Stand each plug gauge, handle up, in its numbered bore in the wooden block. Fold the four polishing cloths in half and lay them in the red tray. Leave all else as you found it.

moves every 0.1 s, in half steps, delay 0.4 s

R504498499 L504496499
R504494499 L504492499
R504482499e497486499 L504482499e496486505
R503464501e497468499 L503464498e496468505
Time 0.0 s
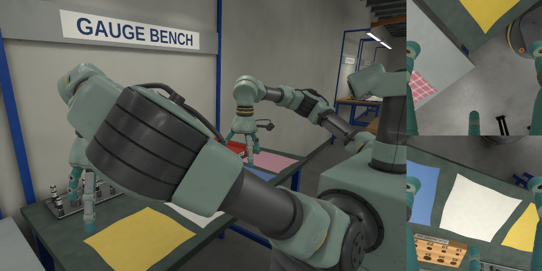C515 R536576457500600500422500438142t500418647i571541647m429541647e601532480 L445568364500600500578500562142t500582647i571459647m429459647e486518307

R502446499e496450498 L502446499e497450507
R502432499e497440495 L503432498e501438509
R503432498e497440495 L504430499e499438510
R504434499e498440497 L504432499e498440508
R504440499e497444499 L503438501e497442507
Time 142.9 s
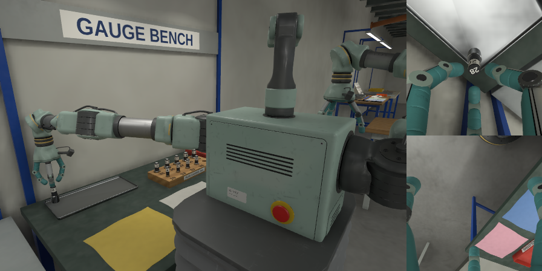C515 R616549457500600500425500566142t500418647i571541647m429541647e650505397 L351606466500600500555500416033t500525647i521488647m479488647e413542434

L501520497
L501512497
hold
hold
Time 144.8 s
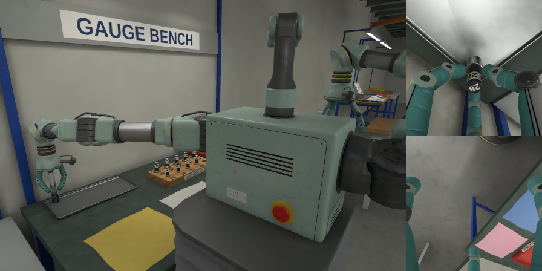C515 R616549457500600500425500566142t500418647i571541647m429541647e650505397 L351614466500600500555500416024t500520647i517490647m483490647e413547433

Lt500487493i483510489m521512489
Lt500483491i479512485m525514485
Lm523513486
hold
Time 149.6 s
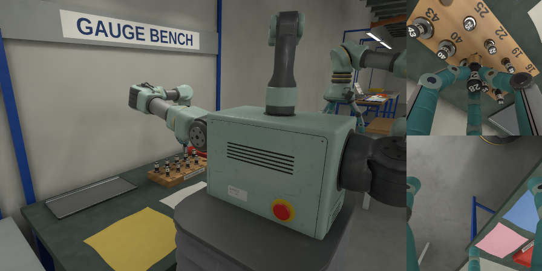C515 R616549457500600500425500566142t500418647i571541647m429541647e650505397 L476588543500600500555500416013t500514646i512493646m487493647e440526482

L591506550
L574518540501500497500
L548532526t499478487i472514478
L525542512
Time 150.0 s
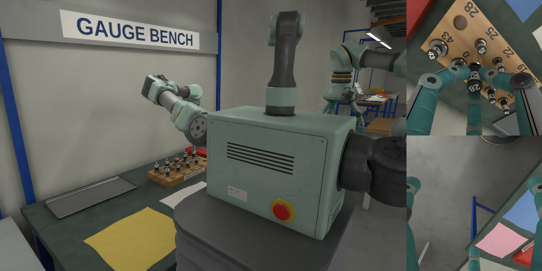C515 R616549457500600500425500566142t500418647i571541647m429541647e650505397 L490588552499600500555500417013t500514646i512493646m487493647e452518490

L511550502
L502554496
L499550496
L499538496
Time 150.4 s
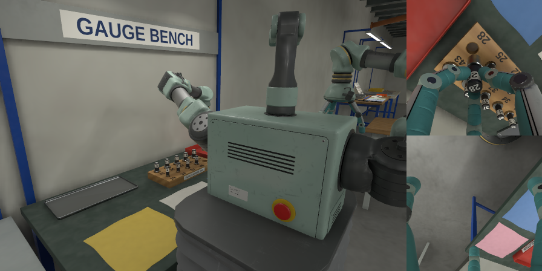C515 R616549457500600500425500566142t500418647i571541647m429541647e650505397 L501592558500600499555499417013t500514646i512493646m487493647e467515498

L501524497
hold
hold
hold
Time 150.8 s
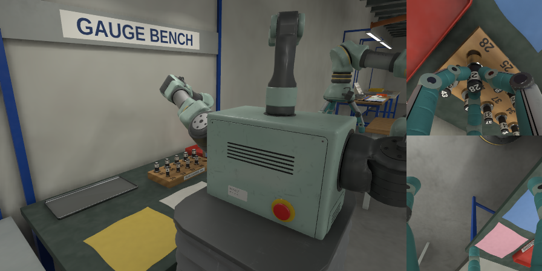C515 R616549457500600500425500566142t500418647i571541647m429541647e650504397 L502601559500600500555499416013t500514646i512493646m487493647e469518500

hold
hold
hold
L499494496
hold
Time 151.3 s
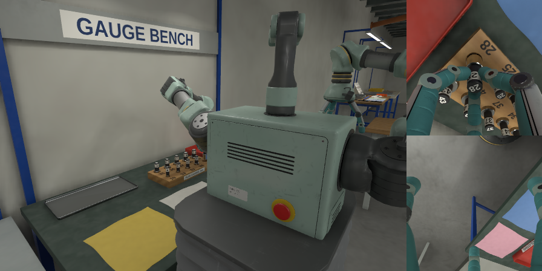C515 R616549457500600500425500566142t500418647i571541647m429541647e650505397 L502604559501600500555500417013t500514646i512493646m487493647e469520500

L498494494
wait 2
L499494496
hold
L501494497501500502500
L501496497
L501498497501500504500
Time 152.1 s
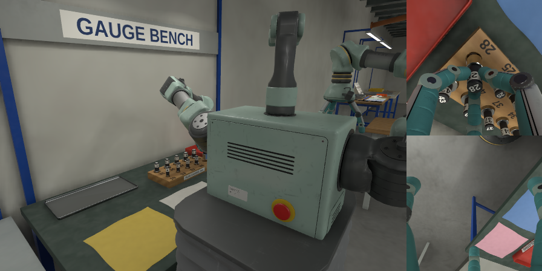C515 R616549457500600500425500566142t500418647i571541647m429541647e650505397 L502604559501600500555500416013t500514646i512493646m487493647e469520500

Lt499478487i472513479m529517479
L501500497499500506500t499478487
Lt499478487
L501500497499500506500t499478487
L501500497t499479487
L501502497501500504500t499479487
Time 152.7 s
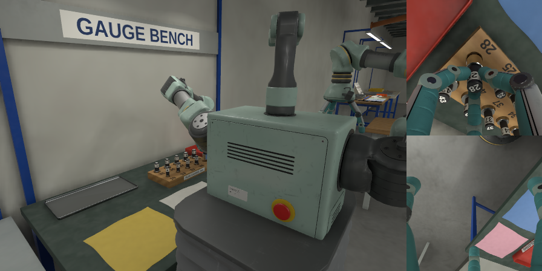C515 R616549457500600500425500566142t500418647i571541647m429541647e650505397 L502604559499600500555501416013t500514646i512493646m487493647e470520501

L499502496t499479487
L499504496t499479487
L499506496t499479487
L499506496t499479487i473514479
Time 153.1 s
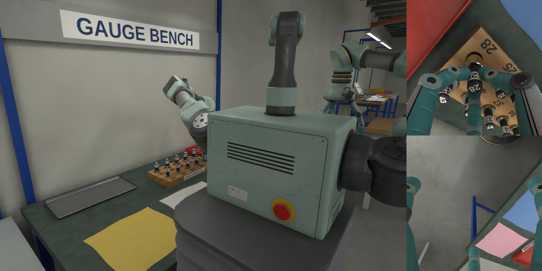C515 R616549457500600500425500566142t500418647i571541647m429541647e650505397 L502605559496600499555501416013t500514646i512493646m487493647e472520501

L501504497t499479488
L501502497t499479488
Lt499479488
Lt498479488
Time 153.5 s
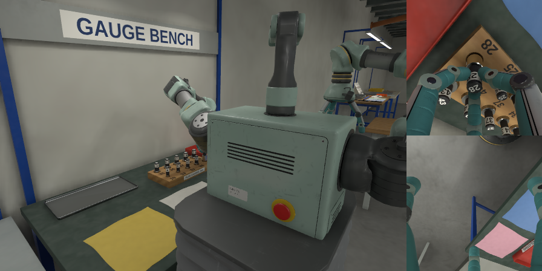C515 R616549457500600500425500566142t500418647i571541647m429541647e650505397 L502606559495600500555502416013t500514646i511493646m487493647e472520502

Lt498479488m530517478
Lt498479488
Lt498479488
Lt498479488
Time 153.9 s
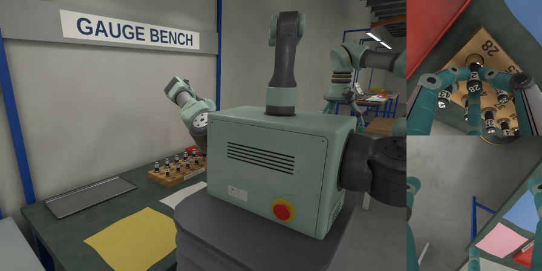C515 R616549457500600500425500566142t500418647i571541647m429541647e650505397 L502608559495600500555502416013t500514646i511493646m487493647e473521502

L501498494t498479488i473514480
L501502494t498479488
L499508496t498479488
L499512496t498479488m530516478
L499512496t498479488
L499512496t498479488
L499510496t498479488
